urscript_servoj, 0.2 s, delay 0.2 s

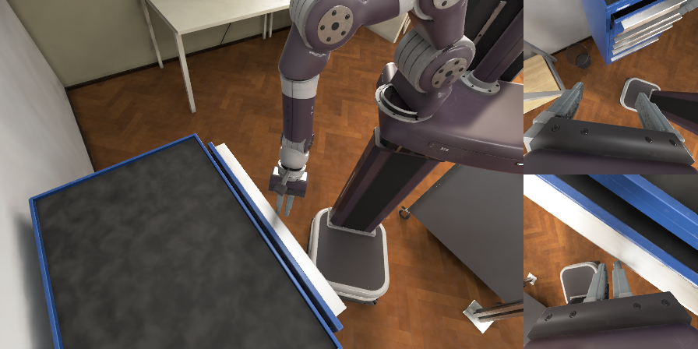R joints 66 32 61 94 128 24 -15, 235 -405 71, 35 1 -94, -1 -100 -2, 13. L joints -8 11 36 99 47 33 67, 431 45 295, 10 -42 -90, -99 -16 -3, 94. Torso joints 893. Camera 597 -423 724, -58 -8 -81, -21 98 5
servoj([1.1543, 0.5659, 1.0685, 1.6445, 2.2403, 0.4267, -0.2660]) # right
rq_move(218) # right
servoj([-0.1378, 0.1917, 0.6365, 1.7213, 0.8277, 0.5828, 1.1617]) # left
rq_move(0) # left
set_torso([0.893])

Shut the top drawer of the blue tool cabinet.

servoj([1.1051, 0.6356, 0.9563, 1.6139, 2.1728, 0.3863, -0.1384]) # right
servoj([-0.1379, 0.1925, 0.6359, 1.7209, 0.8265, 0.5836, 1.1627]) # left
